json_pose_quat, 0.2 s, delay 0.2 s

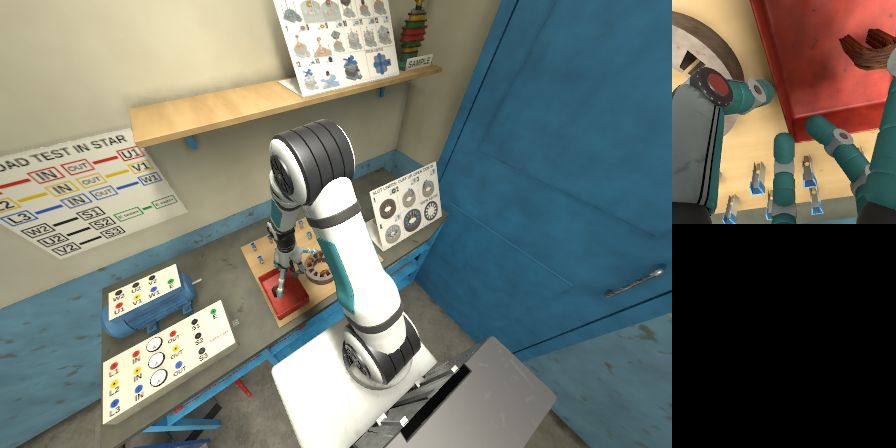R 479 33 109, 0 1 -100, 92 39 0, 36, tips 0 -26 147, 109 -36 133, 15 21 146, -15 21 146, -112 -36 130. Base. Camera 8 143 885, 55 -37 -75, -56 -83 0
{"arm": {"position": [0.479, 0.033, 0.109], "rotation": [0.003, -0.550, -0.835, -0.004], "gripper": 0.036, "thumb": [0.000, -0.026, 0.147], "index": [0.109, -0.036, 0.133], "middle": [0.015, 0.021, 0.146], "ring": [-0.015, 0.021, 0.146], "little": [-0.112, -0.036, 0.130]}, "base": [0.000, 0.000, 0.000]}

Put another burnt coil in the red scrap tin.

{"arm": {"position": [0.496, -0.047, 0.103], "rotation": [-0.002, -0.393, -0.920, -0.001], "index": [0.113, -0.037, 0.130], "ring": [-0.016, 0.021, 0.146]}, "base": [0.000, 0.000, -0.001]}
